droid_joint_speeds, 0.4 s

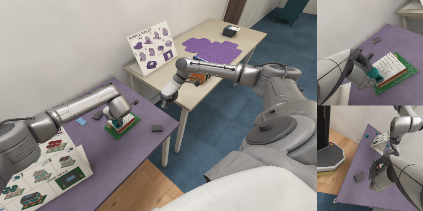R joints 31 68 -41 98 107 -66 -70, 540 -378 163, 0 0 -100, 0 100 0, 0, tips 25 67 94, 24 59 109, 6 44 69, -10 40 64. L joints 71 7 -80 62 -145 78 -84, 642 -109 113, 0 1 -100, -95 -30 0, 26, tips 15 -29 134, 25 -72 135, 7 -71 136, -11 -47 60. Torso joints 823. Base. Camera 122 -46 778, 55 -35 -75, -54 -84 0

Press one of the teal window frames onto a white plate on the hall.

[0.00, 0.00, 0.00, 0.00, 0.00, 0.00, 0.00, 1.00, 0.000, 0.001, 0.003, 0.000, 0.000, 0.000, 0.000, 0.000, 0.000, 0.000, 0.000, 0.000, -0.01, -0.02, -0.03, -0.02, -0.04, -0.03, 0.01, 0.89, 0.000, 0.000, 0.000, 0.000, 0.000, 0.000, 0.000, 0.000, 0.000, 0.000, 0.000, 0.000, 0.000, 0.000, 0.000, 0.000]
